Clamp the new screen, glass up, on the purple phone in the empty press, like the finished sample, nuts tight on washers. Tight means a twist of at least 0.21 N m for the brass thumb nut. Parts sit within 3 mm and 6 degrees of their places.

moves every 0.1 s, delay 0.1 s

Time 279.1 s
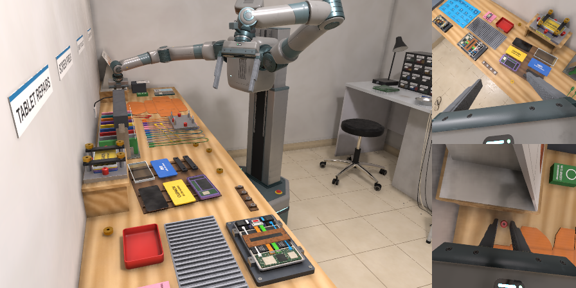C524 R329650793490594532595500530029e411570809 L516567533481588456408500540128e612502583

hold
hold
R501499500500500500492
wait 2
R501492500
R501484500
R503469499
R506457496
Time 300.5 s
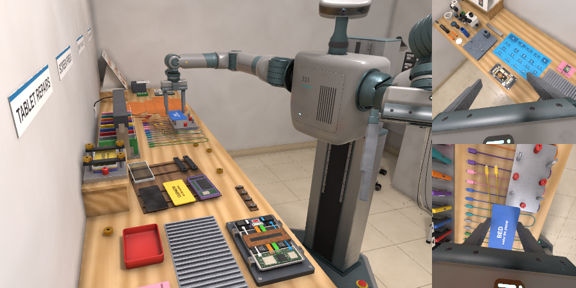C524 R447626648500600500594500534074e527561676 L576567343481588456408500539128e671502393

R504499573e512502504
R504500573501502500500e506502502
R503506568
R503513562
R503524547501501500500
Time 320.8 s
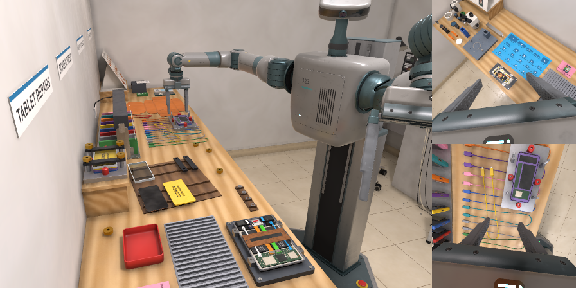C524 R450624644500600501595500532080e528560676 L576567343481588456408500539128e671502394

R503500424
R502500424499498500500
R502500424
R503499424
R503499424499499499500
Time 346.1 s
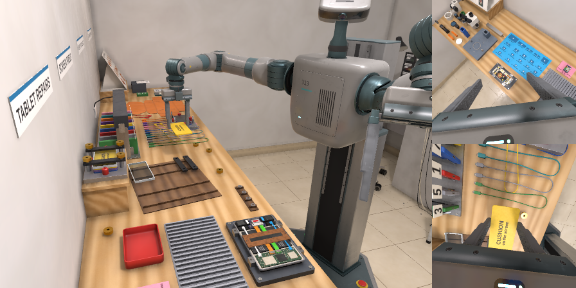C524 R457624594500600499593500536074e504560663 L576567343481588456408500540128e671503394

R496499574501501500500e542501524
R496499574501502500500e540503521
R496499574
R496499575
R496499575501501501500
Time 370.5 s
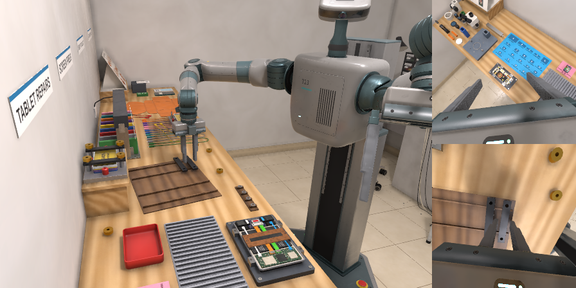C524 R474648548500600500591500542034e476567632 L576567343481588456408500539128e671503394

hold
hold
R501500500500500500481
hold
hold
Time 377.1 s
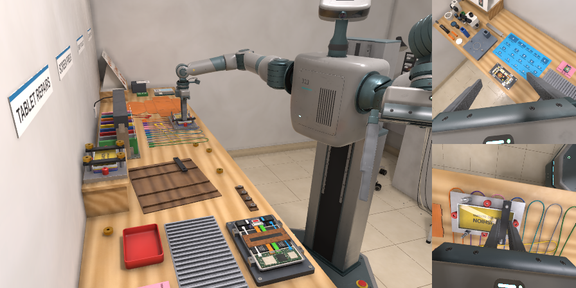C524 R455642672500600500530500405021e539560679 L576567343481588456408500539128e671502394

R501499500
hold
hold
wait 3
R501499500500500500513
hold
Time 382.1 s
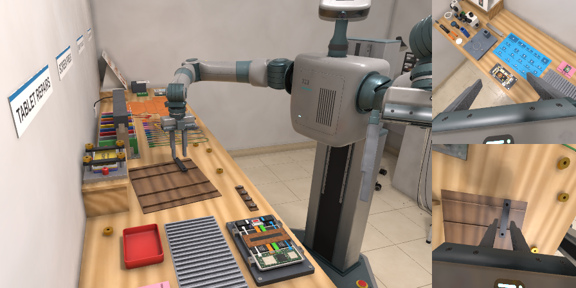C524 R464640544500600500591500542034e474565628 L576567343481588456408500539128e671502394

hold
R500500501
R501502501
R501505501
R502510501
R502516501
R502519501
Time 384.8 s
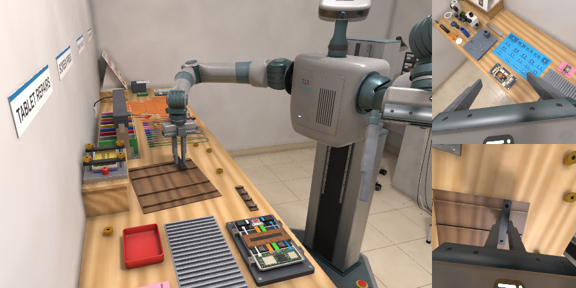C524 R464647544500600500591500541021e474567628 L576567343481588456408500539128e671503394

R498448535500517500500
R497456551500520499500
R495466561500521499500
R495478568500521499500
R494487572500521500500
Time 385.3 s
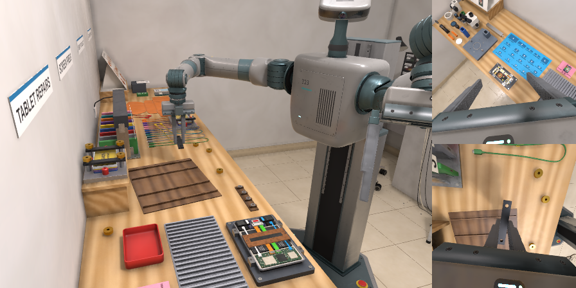C524 R462628558500600500598500520021e482561641 L576567343481588456408500540128e671503394

R494493573501521500500
R494497574501521500500
R494498574501522500500
R494499575501522500500
R494499575501522501500
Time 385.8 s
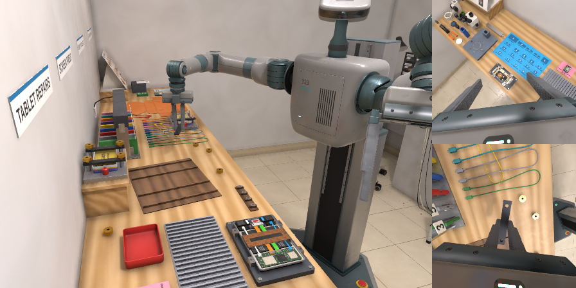C524 R459625583501600500600499494021e501559660 L576567343481588456408500539128e671503394

R494499574500521501500e546499529
R494499574500521501500e543501525
R495499574500521500500
R495499574501521500500
R495499574501522500500
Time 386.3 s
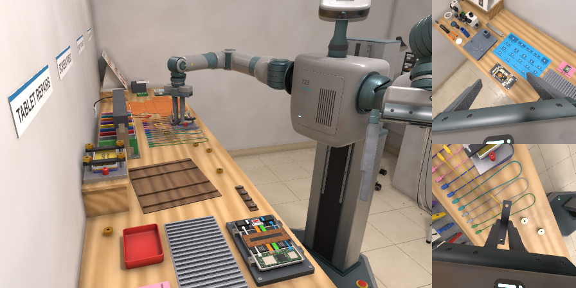C524 R456625615500600499593499462021e519559672 L576567343481588456408500539128e671502394

R494499574501522500500e530501513
R494499574501522501500
R494499574501521501500
R494499574501521500500
R494499574501521500500e512499504
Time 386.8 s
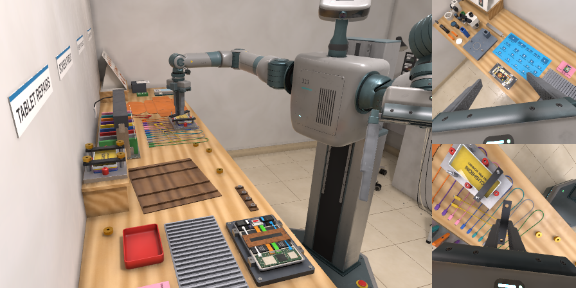C524 R453625641500600499579499439021e531558677 L576567343481588456408500539128e671502394

R495499574501521500500e509502503
R495499574501521501500
R495499574501521501500
R494500571501521501500
R494502566501520500500
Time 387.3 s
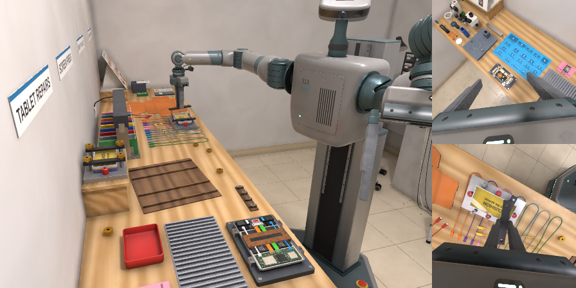C524 R450625673500600499556499417021e535558678 L576567343481588456408500540128e671502394

R495507557501517500500e487503496
R496514547501515500500
R498520533501512501500
R499523521501509500500
R500520511
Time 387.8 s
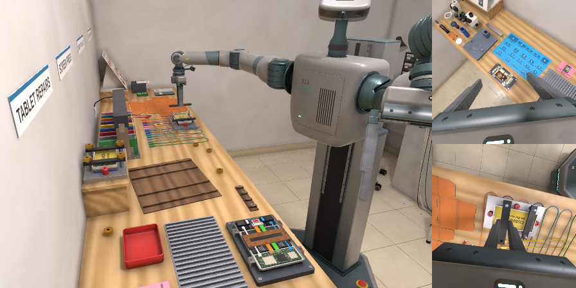C524 R448628694501600499536499407021e530559677 L576567343481588456408500540128e671502394

R500515505501503500500
R500509502
hold
R501501499
hold
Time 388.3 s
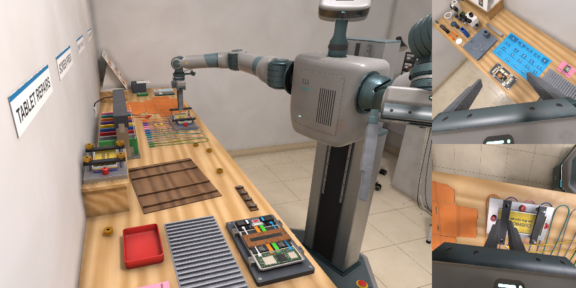C524 R447635698501600500530500405021e529560676 L576567343481588456408500539128e671502394

hold
hold
R501499500
R500501500
R499503500
R499504499
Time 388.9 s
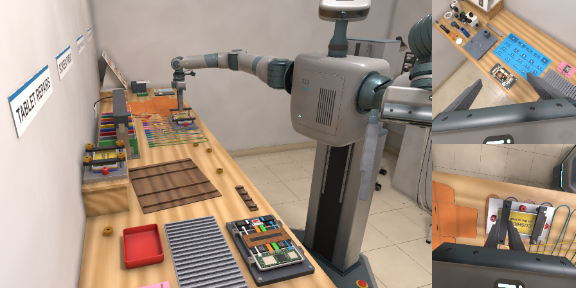C524 R447636698501600500530500405021e529560676 L576567343481588456408500539128e671502394

R500505499
R500505499
R501506500
R501506500
R501506500
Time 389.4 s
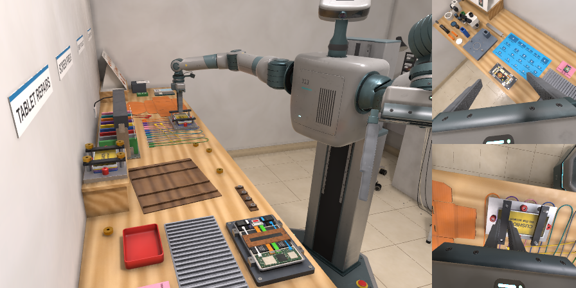C524 R447638698501600500530500405021e528560676 L576567343481588456408500539128e671502394

R501505500
R501505500
R501505500
R501506500
hold
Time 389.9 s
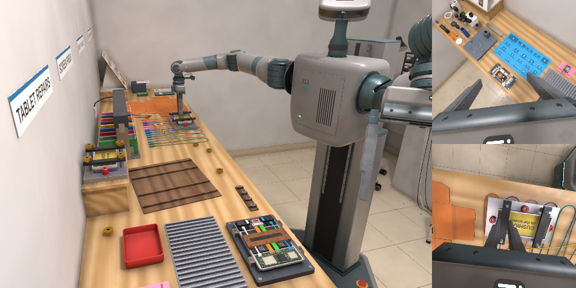C524 R447641698501600500530500405021e527560676 L576567343481588456408500539128e671502394

hold
hold
hold
R502500500500501500513
hold
hold
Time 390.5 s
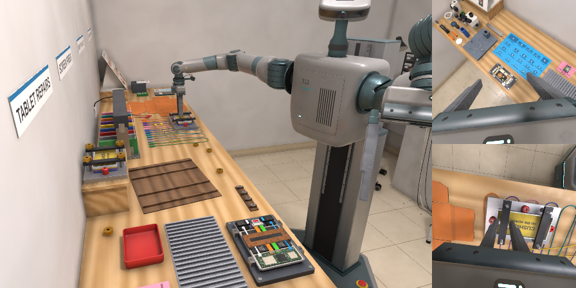C524 R447643698500600500530500405034e527561675 L576567343481588456408500539128e671502394

R501499500
R501496500
R501490500500499500500
R501479499e503499501
R502465497500498500500e506497503
R504457487500496500500e510497505
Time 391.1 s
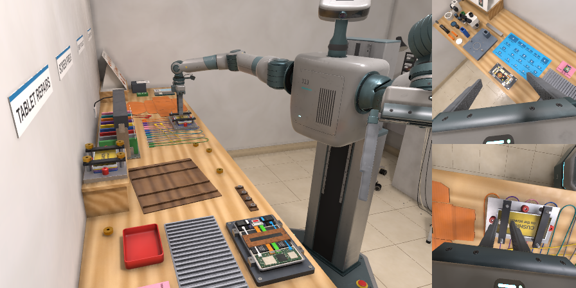C524 R447640698500600500530500405034e528560676 L576567343481588456408500539128e671502394

R508455471500493500500
R512461455500491500489
R516473442500490500500
R518484434500490500500e520499507
R519493430500490500500e515500504
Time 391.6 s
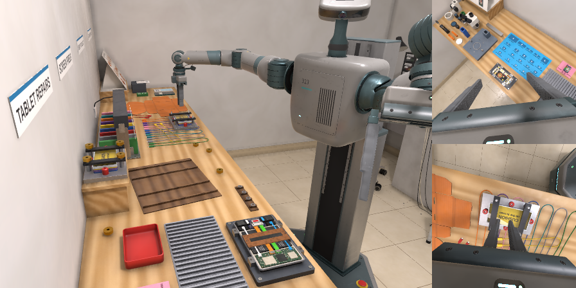C524 R449625686500600500538500408023e534558678 L576567343481588456408500539128e671502394

R519497428499489500500e510501503
R519499427499489499500e507501502
R519499427499489499500e500501500
R519500427499489499500e496501499
R520500427499489499500e492501498
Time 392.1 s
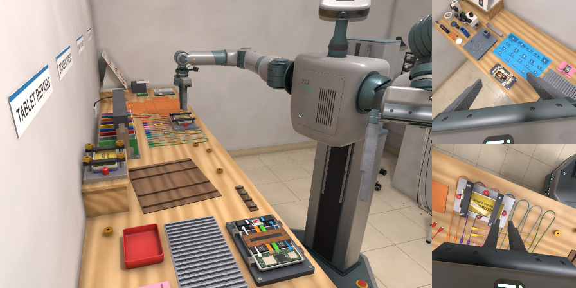C524 R456624659500600501551501414023e539558679 L576567343481588456408500539128e671502394

R520500427499489500500e487501496
R519500427499489500500e482502495
R519500427498489500500
R519500427498489499500
R519500427499489499500
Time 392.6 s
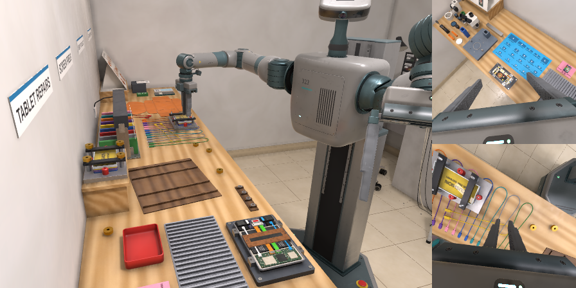C524 R464624631499600501563501423023e534559678 L576567343481588456408500539128e671502394

R519500427499489499500
R519500428499489499500
R519500428499489500500
R519499428499489500500
R519500429499489500500
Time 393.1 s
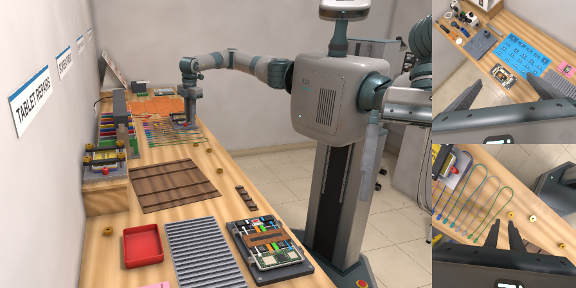C524 R471624602500600501574501433023e519558672 L576567343481588456408500539128e671502394

R518499432499490499500
R516499440499491499500
R513499452499493499500
R510500467499495500500
hold
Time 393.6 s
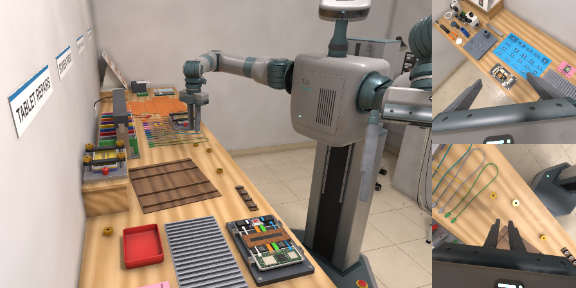C524 R477624577500600501582500443023e499559659 L576567343481588456408500539128e671502394

hold
R502499498500499500500
hold
hold
hold
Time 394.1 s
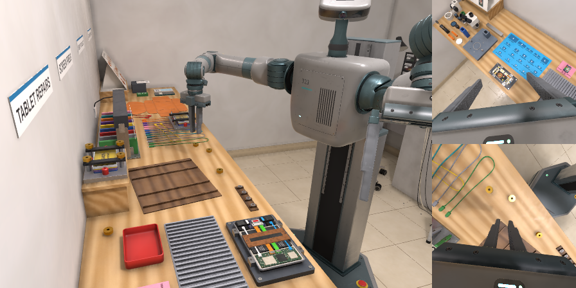C524 R479624572500600500584500446023e495560655 L576567343481588456408500539128e671502394

hold
hold
hold
R500500501
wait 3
R503499494500499500500
R505499484500498500500
R509499468500495500500e472499473 Le498499500
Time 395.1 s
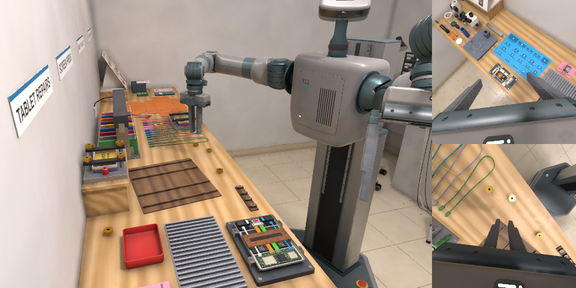C524 R479624571500600500584500446023e495560655 L576567343481588456408500539128e671502394

R512499454500493500500
R515499443500491500500
R519499437500490500500
R525499435499490500500
R530499435499490500500e455500425
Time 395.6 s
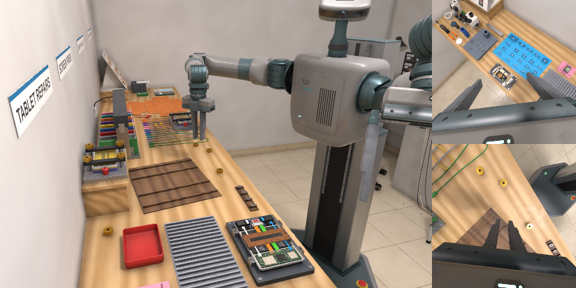C524 R483624555500600501589500454023e481560639 L576567343481588456408500539128e671502394

R536499438499489500500e460499422
R541499440499489500500e465499419
R545499443499489500500e470499416
R547500445500489500500e475500412
R548500447500489500500e480500411
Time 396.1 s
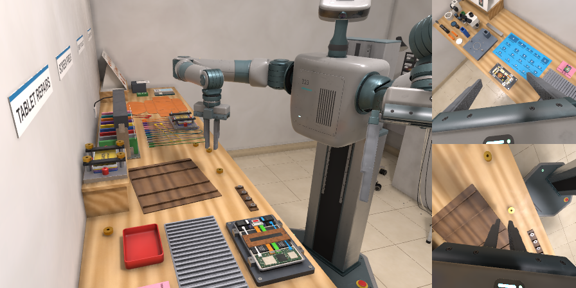C524 R499624528500600500595501468023e465560608 L576567343481588456408500539128e671502394

R548502448500489499500e487502411
R547507450499490499500e494507414
R544513453499490499500e499511420
R536522461499491500500
R527528470499493500500
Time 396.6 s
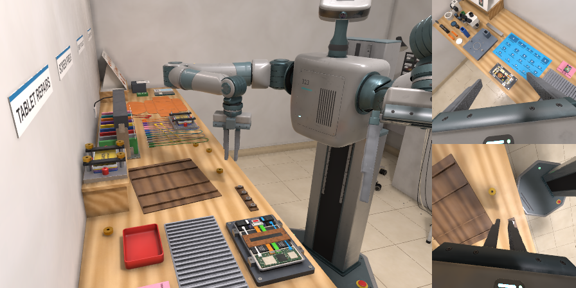C524 R517627508500600501598500482023e460561573 L576567342481588456408500539128e671502394

R518532482499495500500
R510530491499496500500
R505525497
R502518499
R501511500
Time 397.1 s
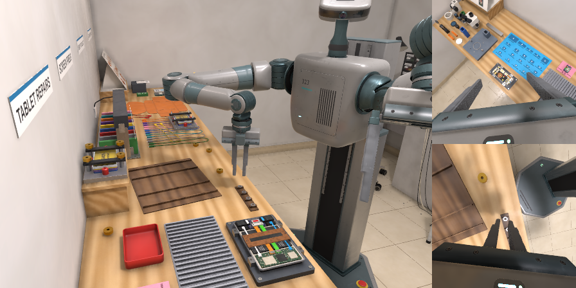C524 R523638501500600500599500489023e462569559 L576567342481588456408500539128e671502394

hold
hold
hold
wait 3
R501504501500499500500
R502509501
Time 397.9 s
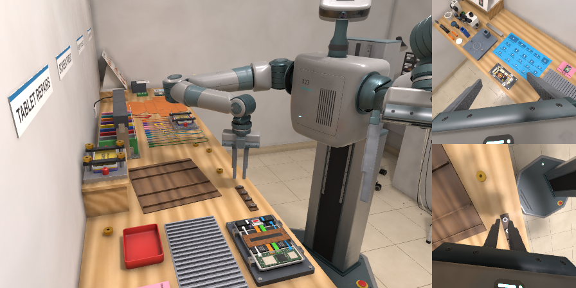C524 R523640501500600500599500489023e462572559 L576567342481588456408500539128e671502394

R502515501
R502519501
R502520501
R502518502
R501514501
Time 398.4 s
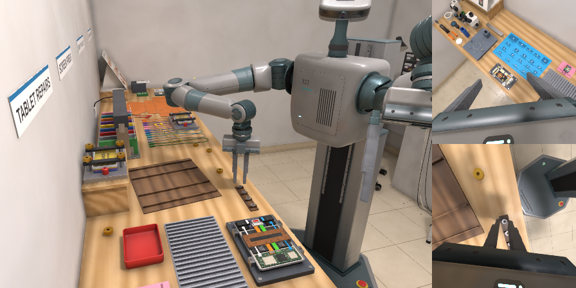C524 R524645501500600500599500490023e463576559 L576567342481588456408500539128e671502394

R500509501
R500505501
hold
hold
R500501501500500499485
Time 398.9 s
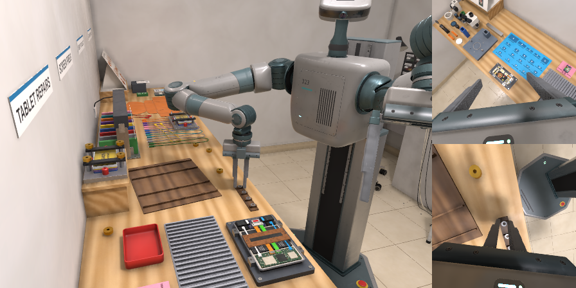C524 R524650501500600500599500490023e463579559 L576567342481588456408500539128e671502394

hold
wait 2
R500500501
R500494501
R500485502e498487499
R498470503e497475499
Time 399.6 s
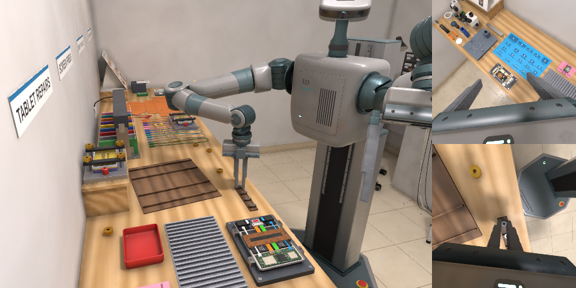C524 R524649501500600500599500490014e463579560 L576567342481588456408500539128e671502394

R496457506
R489448514
R480445523
R469452534
R461463543
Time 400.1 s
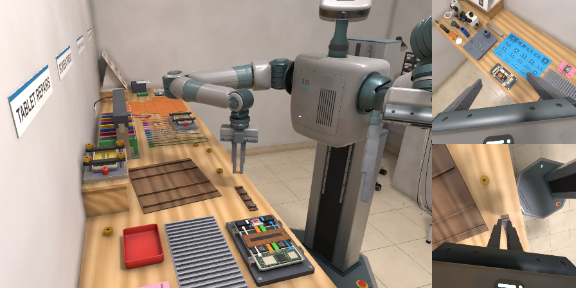C524 R522636503500600500599500490014e461567564 L576567342481588456408500539128e671502394

R455476550e503482584
R452487553e509489589
R451494555
R451498557
R453499559
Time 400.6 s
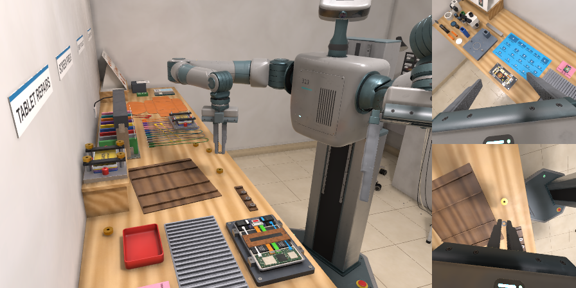C524 R504624522501600500599499490014e462559596 L576567343481588456408500540128e671502394

R457499562
R462499565
R467499567
R472500569
R475500570
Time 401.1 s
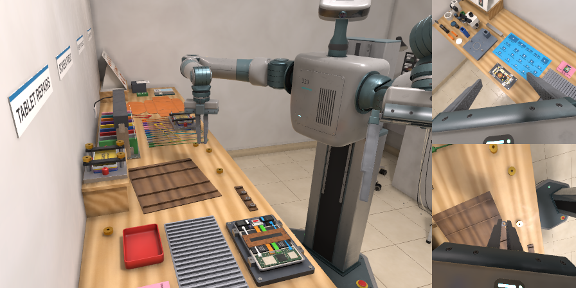C524 R486624546501600500599499490014e475560630 L576567343481588456408500540128e671502394

R476499571
R477499571
R477499571
R477499571
R477499571e552498539
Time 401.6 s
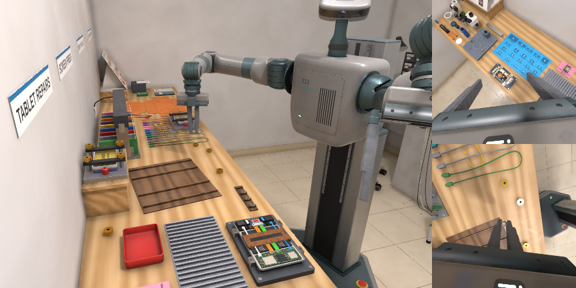C524 R476624573501600500599499490014e496559656 L576567343481588456408500540128e671502394

R477499572e550500534 Le498502500
R477499572e546501530
R477499571e541501524
R477500571
R477500571
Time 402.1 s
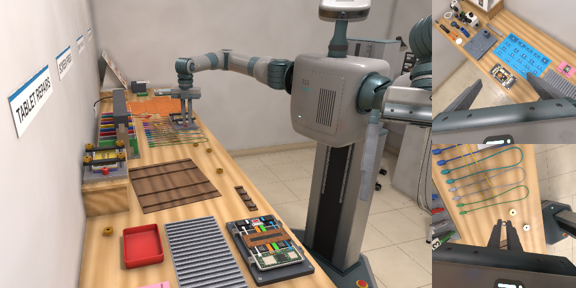C524 R467624598501600499599499490014e515559670 L576567343481588456408500540128e671502394

R477500571
R477499571e524500511
R477499571e519501508
R477499571e515501506
R477499571e511500504
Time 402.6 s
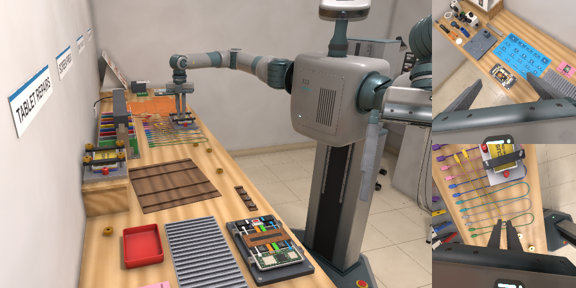C524 R456624628501600499599499490014e527558675 L576567343481588456408500539128e671502394

R477499570e505500502
R478501568
R479504564
R482512555
R486518544
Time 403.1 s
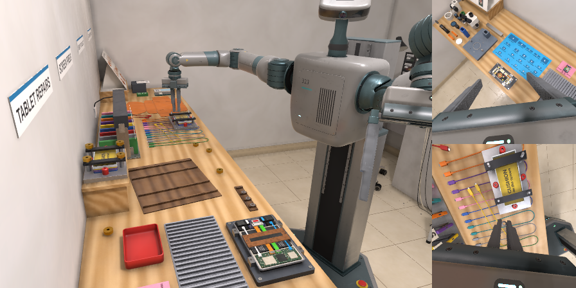C524 R448624653501600499599499490014e529558676 L576567343481588456408500540128e671502394

R490523530
R494525518e494505499
R497522509
R499517504
R500510502
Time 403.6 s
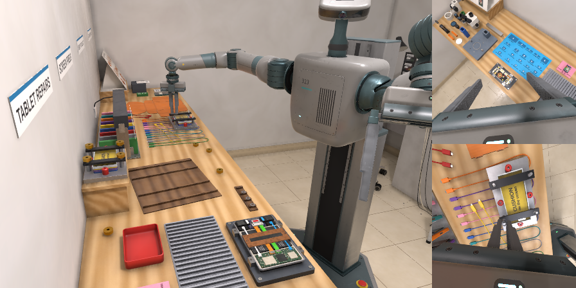C524 R442633668501600500599499490014e526559675 L576567343481588456408500539128e671502394

hold
hold
hold
R501499499
hold
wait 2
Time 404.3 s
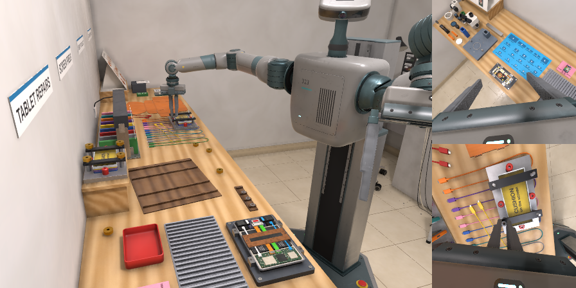C524 R442636668501600500599499490014e526559675 L576567343481588456408500539128e671502394

hold
hold
R502498499
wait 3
R501499500
R502501500
R502503499500500501500
R502503499
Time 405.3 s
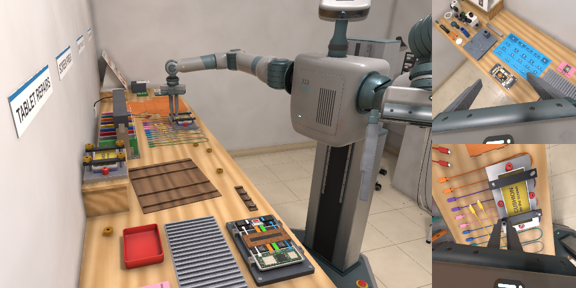C524 R442636668501600500599499490014e526559675 L576567343481588456408500539128e671502394

hold
R501501500
hold
hold
R501500500
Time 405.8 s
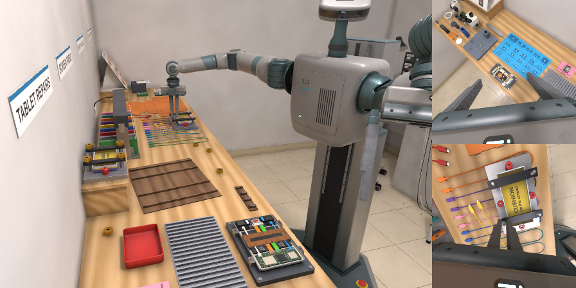C524 R443638668500600500599500490014e527559675 L576567343481588456408500539128e671502394

hold
R501500500
R501500500
R501501500
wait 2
R501502500
